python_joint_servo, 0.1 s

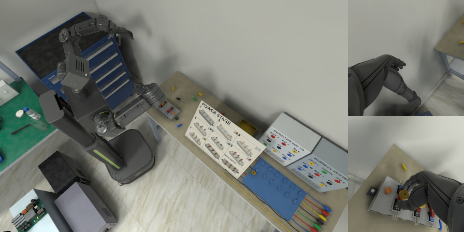R joints 118 13 -130 127 56 -65 125, 429 -27 72, -1 -1 -100, 100 -2 -1, 34, tips 13 16 105, 18 63 105, 4 63 105, -11 63 102, -24 65 92. L joints 147 78 -117 119 90 -81 40, 448 331 312, 0 0 -100, -100 0 0, 81, tips 13 10 103, 18 -89 104, 3 -90 105, -11 -90 102, -24 -88 86. Torso joints 675. Base. Camera 183 -784 1211, 21 42 -88, 83 -55 -7
right.servo_j([2.055, 0.235, -2.268, 2.214, 0.970, -1.130, 2.187])
right.gripper.move(0.034)
right.move_thumb(0.013, 0.016, 0.105)
right.move_index(0.018, 0.063, 0.105)
right.move_middle(0.004, 0.063, 0.105)
right.move_ring(-0.011, 0.063, 0.102)
right.move_little(-0.024, 0.065, 0.092)
left.servo_j([2.563, 1.359, -2.050, 2.074, 1.567, -1.413, 0.698])
left.gripper.move(0.081)
left.move_thumb(0.013, 0.010, 0.103)
left.move_index(0.018, -0.089, 0.104)
left.move_middle(0.003, -0.090, 0.105)
left.move_ring(-0.011, -0.090, 0.102)
left.move_little(-0.024, -0.088, 0.086)
torso.move(0.675)
base.move(0.000, 0.000, 0.000)

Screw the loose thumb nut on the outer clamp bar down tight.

right.servo_j([2.021, 0.466, -2.292, 2.238, 0.769, -0.771, 1.611])
right.move_little(-0.023, 0.065, 0.092)
left.servo_j([2.564, 1.360, -2.049, 2.073, 1.567, -1.415, 0.696])
